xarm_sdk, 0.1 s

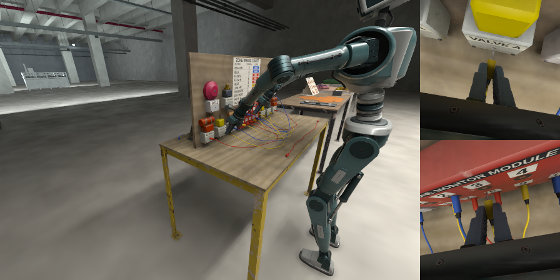R 589 -4 124, 48 19 -85, 0 -98 -22, 11. L 588 339 63, 49 8 -87, 0 -100 -9, 11. Base. Camera -8 1164 420, 62 -69 -37, -75 -66 -2
right.set_servo_cartesian([589.2, -3.5, 124.0, -165.6, -28.1, -6.7])
right.set_gripper_position(86)
left.set_servo_cartesian([588.1, 338.5, 63.3, -174.3, -29.4, -2.8])
left.set_gripper_position(83)
base.move(0.0, 0.0, 0.0)

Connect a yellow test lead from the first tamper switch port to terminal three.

right.set_servo_cartesian([597.6, -3.1, 124.4, -165.6, -28.1, -6.6])
right.set_gripper_position(0)
left.set_servo_cartesian([596.5, 338.6, 63.2, -174.3, -29.4, -2.8])
left.set_gripper_position(0)
